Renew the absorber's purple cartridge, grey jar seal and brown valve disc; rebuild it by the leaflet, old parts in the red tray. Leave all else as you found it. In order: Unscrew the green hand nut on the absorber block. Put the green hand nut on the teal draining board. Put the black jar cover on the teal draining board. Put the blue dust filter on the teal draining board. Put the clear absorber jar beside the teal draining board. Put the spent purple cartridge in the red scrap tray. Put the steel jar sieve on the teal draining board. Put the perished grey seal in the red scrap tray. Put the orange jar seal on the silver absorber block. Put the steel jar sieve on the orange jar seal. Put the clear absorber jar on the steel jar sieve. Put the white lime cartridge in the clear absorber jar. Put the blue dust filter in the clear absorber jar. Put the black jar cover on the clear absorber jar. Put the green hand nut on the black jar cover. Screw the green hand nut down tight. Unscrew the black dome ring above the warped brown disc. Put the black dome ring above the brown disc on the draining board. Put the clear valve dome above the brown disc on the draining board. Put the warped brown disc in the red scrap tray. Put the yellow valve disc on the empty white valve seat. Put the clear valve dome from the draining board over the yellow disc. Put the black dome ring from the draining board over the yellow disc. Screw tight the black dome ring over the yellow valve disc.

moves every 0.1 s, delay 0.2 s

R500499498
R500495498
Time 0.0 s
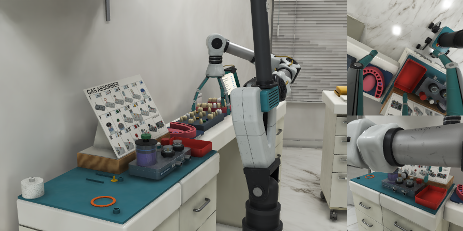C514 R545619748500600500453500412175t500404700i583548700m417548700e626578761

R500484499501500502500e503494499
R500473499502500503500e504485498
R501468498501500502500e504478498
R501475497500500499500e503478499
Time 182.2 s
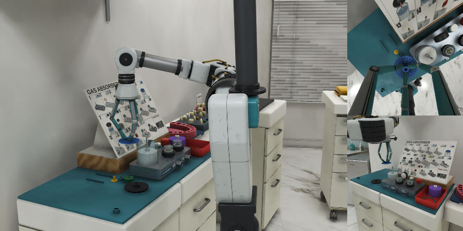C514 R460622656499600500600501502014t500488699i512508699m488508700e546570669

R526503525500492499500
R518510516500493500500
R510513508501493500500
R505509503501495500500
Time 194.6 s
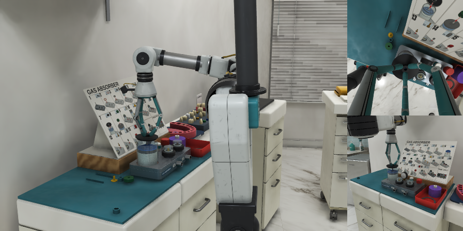C514 R474625670500600500556500583017t500487698i513509699m486508699e562565667

R500505499
R500505499
hold
hold
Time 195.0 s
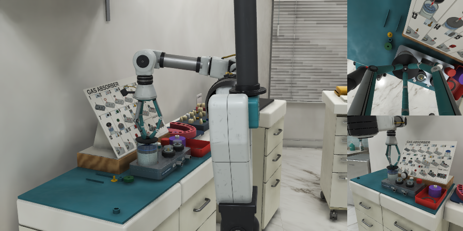C514 R474627670500600500556500583017t500487698i513509699m487508699e562565667

hold
R500500498
R500502499
R500503498
R501501497
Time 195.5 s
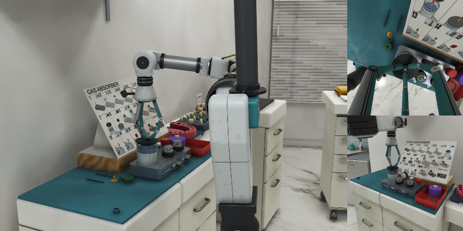C514 R473628670500600500556500583017t500487698i513509699m487508699e562565667

R501500497
R502500498t499511497m523488490
R502500499
R501501500
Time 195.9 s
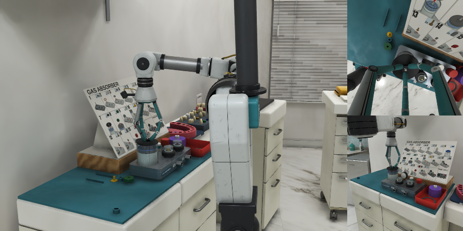C514 R474629670500600500556500583017t500487698i513509699m486509699e562565667

hold
R500502499
hold
hold
R501499499
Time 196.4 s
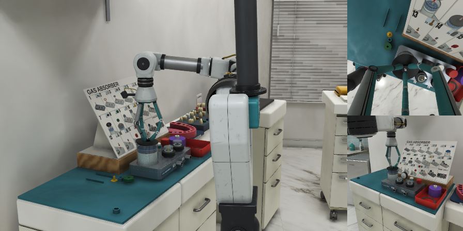C514 R474629670500600500556500583017t500487698i513509699m486509699e563565667

R501496499
R501497499
R500499499t499511497i479491492m524488489
R501500498
R501500497
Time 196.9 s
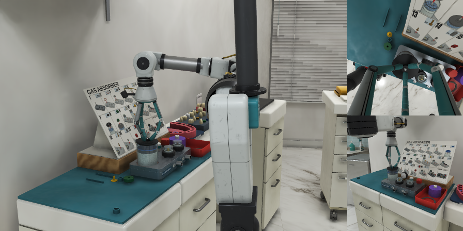C514 R474629670500600500556500583017t500486699i513508699m487509699e563565667

R502500497
R502501498
R502501499
R501501500
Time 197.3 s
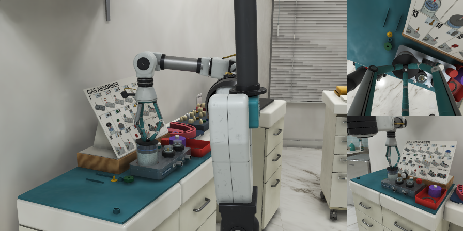C514 R474629670500600500556500583017t500487699i513509699m487509699e563565667

hold
R501502499
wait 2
R501499498
R501497498
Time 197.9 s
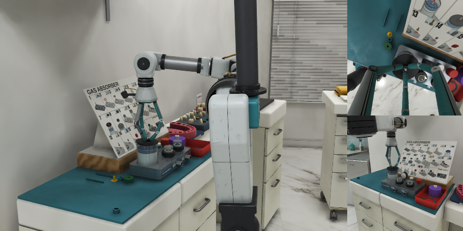C514 R474629670499600500556501583017t500487698i513509699m487509699e563565667

R500497498
R500499498
R500500497
hold
R501500497
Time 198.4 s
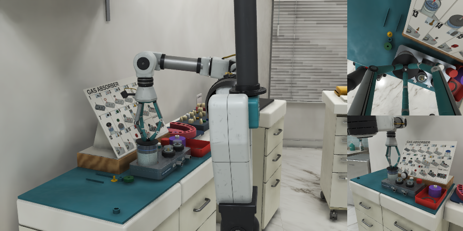C514 R474629670500600500556500583017t500486699i513509699m487509699e563565667

R502501498
hold
R502501499
R501501499
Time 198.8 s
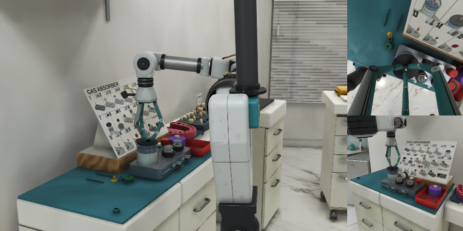C514 R474629670499600500556500583017t500487699i513509699m487509699e563565667

R501502498
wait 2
R501499500t499510497i479491491m523486489
R501497501
R500497501
R500499500
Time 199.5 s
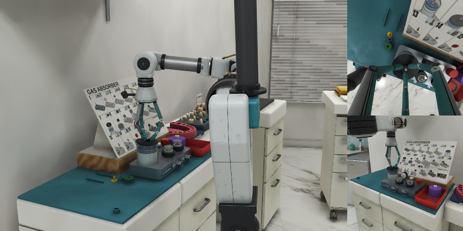C514 R474629670500600500556500583017t500487699i513509699m487509699e563565667

R500500498t499512496i480492492m524488489
hold
R501499498
R502499498
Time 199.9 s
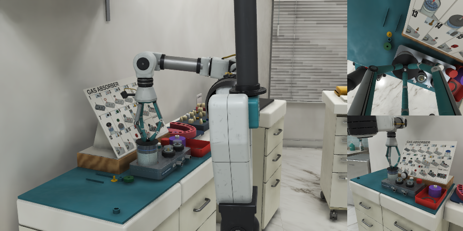C514 R474629671500600500556500583017t500486699i512508698m486508699e563565667

R502499499
R502500500
R501500500
R500500499
hold
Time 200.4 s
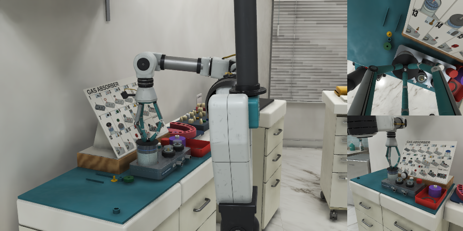C514 R474630671500600500556500583017t500486699i512508698m486508699e563565667

hold
Rt499512496i481492493m524489489
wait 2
Rt499506499i490496497m512494496
Rt500499500i499500500m500499500
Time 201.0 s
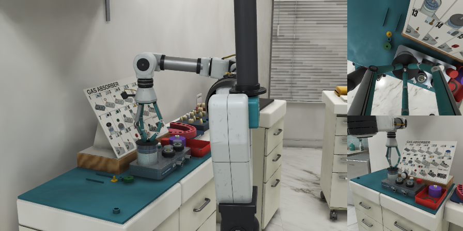C514 R474630671500600500556500583020t500485699i514509699m485508699e563565667

Ri501500500m499500500
Rt500498500i501501500m499501500
Rt500498500i501501500m499501500
Rt500497500i502501500m498501500
Rt500493500i506503500m495503500
hold
Rt500495500i505502500m496502500
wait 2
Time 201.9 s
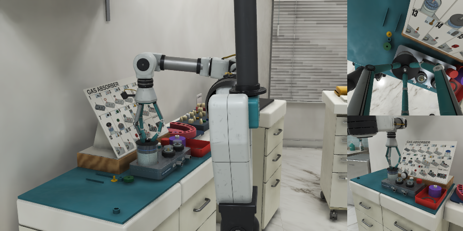C514 R474630671500600500556500583033t500477699i519512699m480511699e563565667

hold
R501487498t500502500i498499500m502499500
R500475498t500507498i492495498m508495498
R497466494t500511497i486492496m514492496
R493466489500499500500t500495501i505503501m495503501
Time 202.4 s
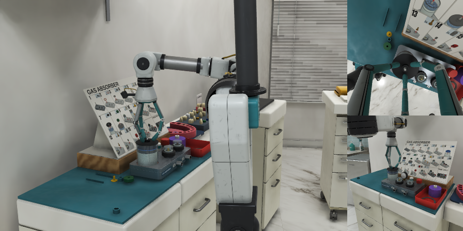C514 R474628671500600500556500583034t500477699i520512699m480512699e563565667

R486478480t500487502i513507502m487508502
R479492473500499500500i514508503
R475512468500499500500
R474527467500498500500
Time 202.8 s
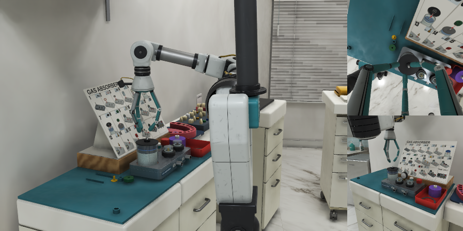C514 R470618666500600500555500584042t500472699i523513699m477513699e558566668

R477539469
R480545474
R485548480500499500500
R490548485e492505501
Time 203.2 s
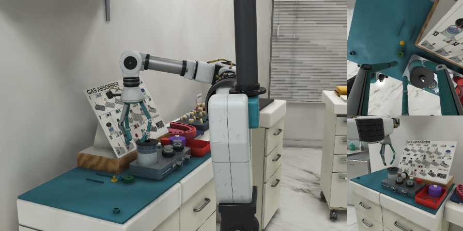C514 R461629655500600500553500585048t500470699i526515700m474515699e549570669

R494543490e497503500
R497535494500499501500e500503500
R499528496
R500521497500498501500
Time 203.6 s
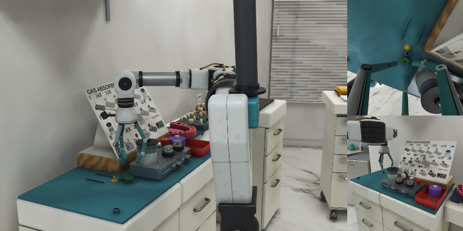C514 R457646650500600500553500585048t500470699i526515700m474515699e544573669

R500511498
hold
R501500499500500500500
hold
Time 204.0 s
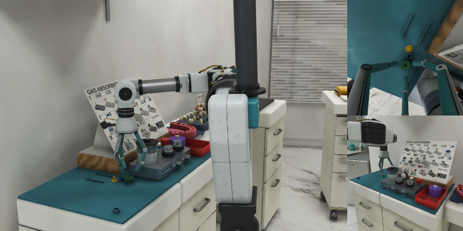C514 R457653650500600500551500586048t500470699i526515700m474515699e544574669

hold
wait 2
R501505499
R502512499
R502517499
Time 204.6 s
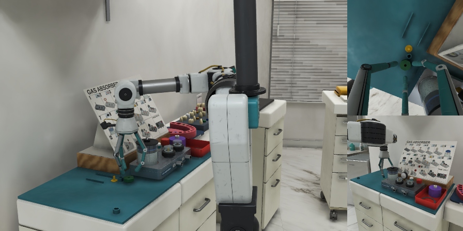C514 R457653650500600500551500586048t500470699i526515700m474515699e544574669

R501518499t500502500i497499500m502499500
R501515499t500505500i495497500m504498500
R501511499
Rt500505500i496497500m503498500
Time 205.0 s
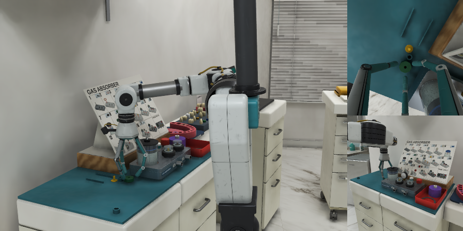C514 R457659650500600500551500586047t500470699i526515700m474515699e544575669

Rt500505500i495497500m503498500
Rm503498500
Rt500499500i499500500m499500500
Rt500508497i489494496m510494497
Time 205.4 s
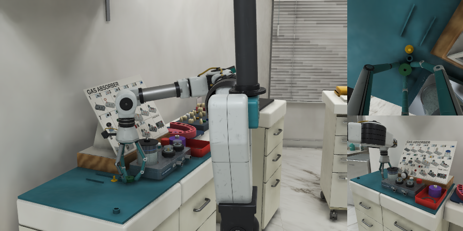C514 R457662650500600500551500586036t500476699i521512700m478513699e544576669

Rt500516495i479488492m520488493
Rt500523492i472484488m528484489
Rt500515496i480488493m521488493
R500499499t500513496i482489493m520489493
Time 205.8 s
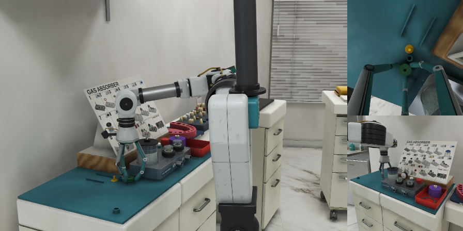C514 R458662650500600500551500586033t500478699i518511699m479512699e544576669

hold
Ri481490493
R501493498
R501487498500499500500
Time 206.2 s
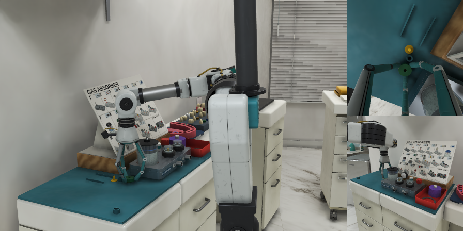C514 R457662650500600500551500586032t500479698i518510699m479513699e544576669

R503482496500493500500
R506480494500485500500
R509477492500480500500
R510474491500477500500
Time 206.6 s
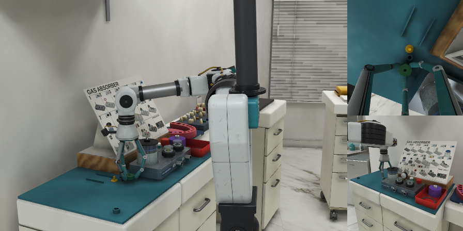C514 R458659650500600500549500587032t500479698i518511699m479513699e544575669

R511470492500477500500
R512466493500477500500
R512464496500477500500
R512463498500477500500
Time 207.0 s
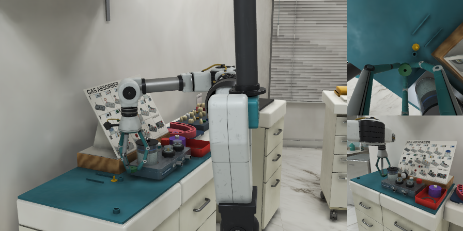C514 R461650647500600500524500597032t500479698i518511699m479513699e547573669

R512463501500477499500
R512464504500477499500
R512464508499477499500
R512466512500477500500
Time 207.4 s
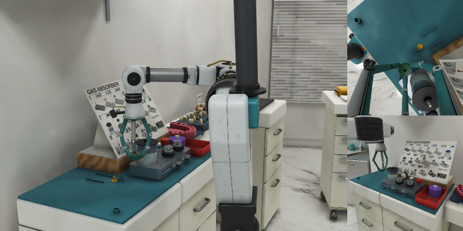C514 R465638647500600500495500600032t500479698i518511699m479513699e551570669

R512470518500477500500
R512475523500477500500
R511483526500477500500t500512497i480491493m520488493
R509489527500477500500
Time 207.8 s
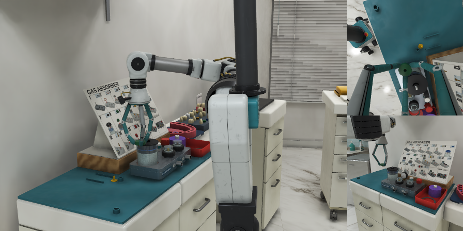C514 R469626651500600500466500594032t500479698i518511699m479513699e555567668

R507495525500477500500
R506498523501477499500
R505500520501477500500
R505501517501477500500
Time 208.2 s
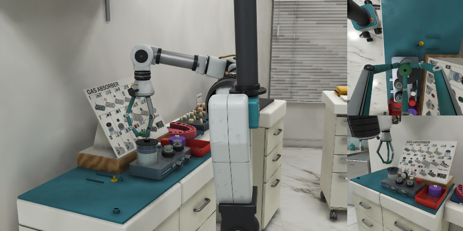C514 R472621661500600499441501581032t500479698i518511699m479512699e559566668

R504502513500477500500
R503502509500478500500
R502501505500484500500
hold
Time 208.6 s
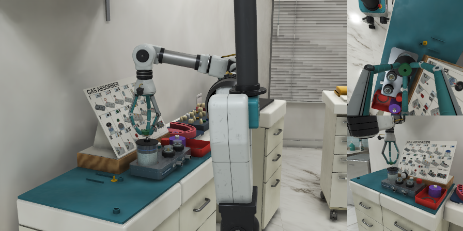C514 R474622668500600500420500560032t500479698i518511699m479512699e561565667

hold
hold
hold
Rm521489492
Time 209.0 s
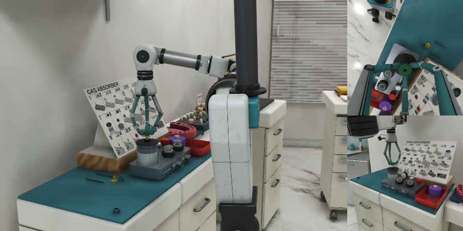C514 R474623670500600500413501549032t500479698i518511699m479512699e562565667

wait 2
R500500498
R500502498
R501504499
R501505499
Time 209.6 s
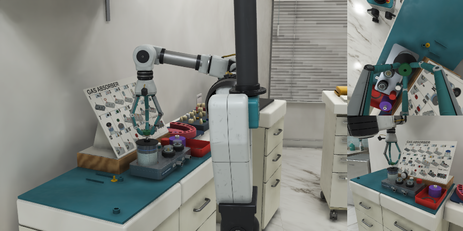C514 R474623670500600500413500549032t500479698i518511699m479512699e562565667

R501506499
R501506498
R501504498
R501498499t499513497i480490493m522489493
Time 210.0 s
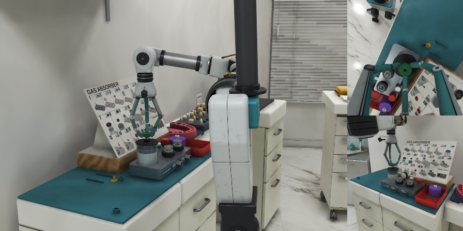C514 R474625670500600500413500549032t500479698i518511699m479512699e562565667

Rt499514496i478489492m524487491
Rt499514496
Rt499515496
Rt499515496
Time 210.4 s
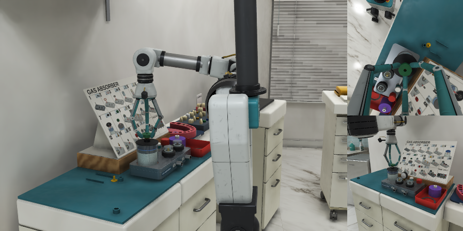C514 R474626670500600500413500549032t500479699i518511699m479512698e562565667

hold
R500499498t499513497i480490493m522489493
R500499498500516500500
R500499498500537500500
R499499499500555500500
R499499499501562500500t499512496i480492493
R500499499501564500500
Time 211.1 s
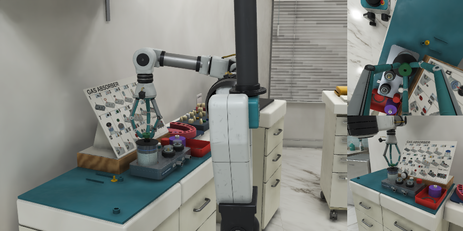C514 R474626670500600500423500564032t500479699i518510699m479513698e562565667

R500499499500564500500
R500499500500564500500t499512497m521487492
R500499500500564500500
R501499499501564500500
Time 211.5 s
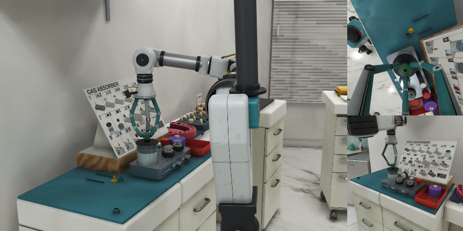C514 R474626670500600500491500600032t500479698i519510699m480513698e562565667

R501499499501565500500
R501499499500565500500
R501499499500564500500t499514496i477491492m523485491
R502499499500564500500t499516495i474489490m525484490
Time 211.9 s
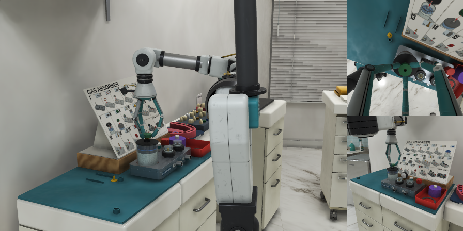C514 R473626671500600500565500576032t500479699i519510699m480513698e562564667

R502499498500564500500t499518494i471488489m528482489
R502499498500564500500t499519494e501502501
R502498498500564500500
R501498497500564500500
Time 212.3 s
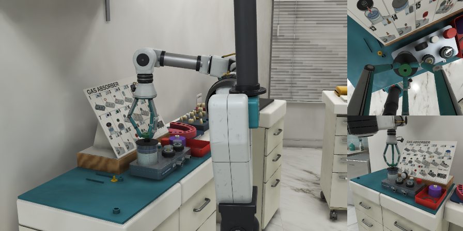C514 R474626671500600500600500506031t500479698i519510699m480513698e562564667

R501499497500565500500
R501499497500565499500
R501499497500564499500
R500499497500564500500
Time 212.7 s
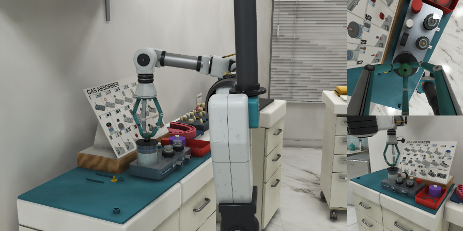C514 R474626671500600500574500432031t500479698i519510699m480513698e563564667

R500499497500564500500
R500498497500564500500
R499499497500564500500
R499499497500564500500i470490489
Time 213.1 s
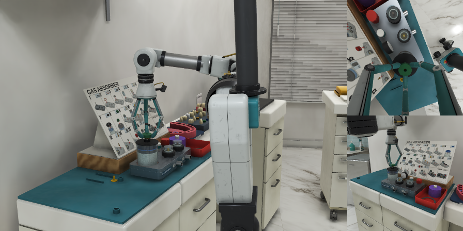C514 R474626671500600500503500400031t500479699i519510699m480513698e563564667

R499499497500564500500t499517495i473490490m525483490
R499499498500564500500t500508498i488496496m512492496e499502501
R499499498500564500500t500499500i501500500m500501500
R499499498500549500500m499501500
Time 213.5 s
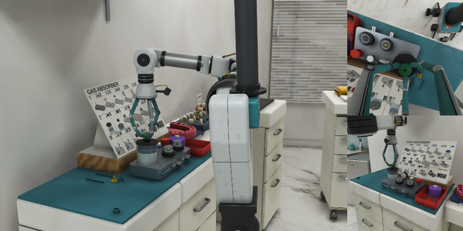C514 R474626671500600500430500428031t500479699i518510699m480512698e563564667

R500499499500527500500t500499500i501501500
Rt500499500i501502500m498500500
R500498499t500497500i502503500m497501500
Rt500497500i502503500
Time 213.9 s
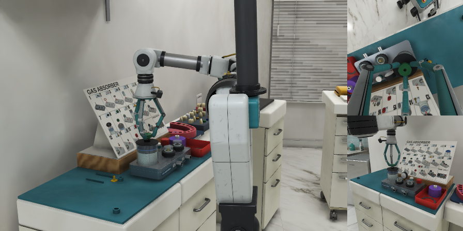C514 R474626670500600500402500482036t500476699i521510699m478514698e562564667

Rm499501500
R501498499501484500500t500498500i502502500
R501499499500462500500m500500501
R501499499500444500500t500498500m499500501
